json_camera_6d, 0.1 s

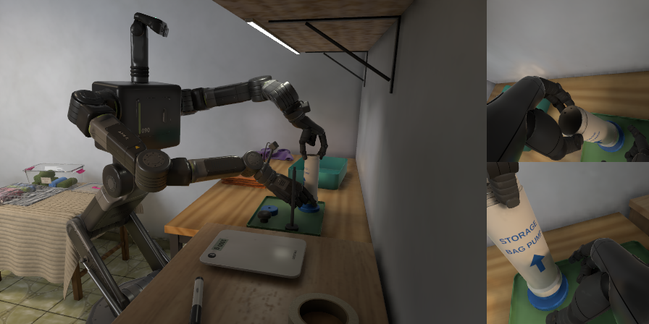R 198 129 1124, 50 59 63, 68 18 -71, 58, tips 15 -3 124, 15 96 126, 6 44 74, -10 40 66, -22 39 59. L 229 -22 1118, -1 97 24, -93 8 -35, 39, tips 16 -21 124, 24 -75 125, 6 -74 125, -10 -43 56, -22 -42 51. Base. Camera 437, 1 -97 -24
{"right": {"position": [0.198, 0.129, 1.124], "rotation": [0.534, -0.788, 0.308, 0.679, 0.183, -0.711], "gripper": 0.058, "thumb": [0.015, -0.003, 0.124], "index": [0.015, 0.096, 0.126], "middle": [0.006, 0.044, 0.074], "ring": [-0.010, 0.040, 0.066], "little": [-0.022, 0.039, 0.059]}, "left": {"position": [0.229, -0.022, 1.118], "rotation": [0.359, 0.225, -0.906, -0.933, 0.077, -0.351], "gripper": 0.039, "thumb": [0.016, -0.021, 0.124], "index": [0.024, -0.075, 0.125], "middle": [0.006, -0.074, 0.125], "ring": [-0.010, -0.043, 0.056], "little": [-0.022, -0.042, 0.051]}, "base": [0.000, 0.000, 0.000]}

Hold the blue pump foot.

{"right": {"position": [0.211, 0.139, 1.140], "rotation": [0.533, -0.789, 0.306, 0.679, 0.183, -0.711], "gripper": 0.057, "thumb": [0.015, -0.003, 0.125], "index": [0.015, 0.096, 0.126], "middle": [0.006, 0.044, 0.074], "ring": [-0.010, 0.040, 0.065], "little": [-0.021, 0.040, 0.059]}, "left": {"position": [0.229, -0.025, 1.121], "rotation": [0.358, 0.224, -0.907, -0.934, 0.077, -0.349], "gripper": 0.024, "thumb": [0.017, -0.042, 0.119], "index": [0.022, -0.063, 0.123], "middle": [0.006, -0.064, 0.122], "ring": [-0.011, -0.043, 0.056], "little": [-0.021, -0.041, 0.052]}, "base": [0.000, 0.000, 0.000]}
